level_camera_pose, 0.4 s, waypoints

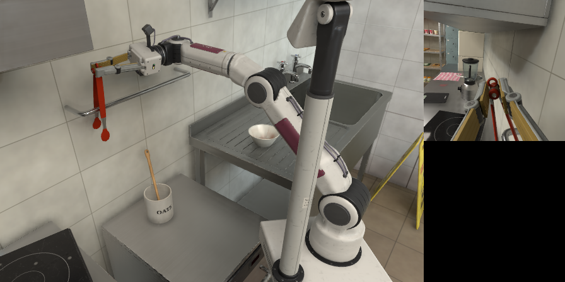R -321 291 880, -75 0 -66, -63 -30 71, 17. Camera 958, 0 52 86, 100 1 0
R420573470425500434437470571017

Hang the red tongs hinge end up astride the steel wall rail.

R414586476423503436436486576000
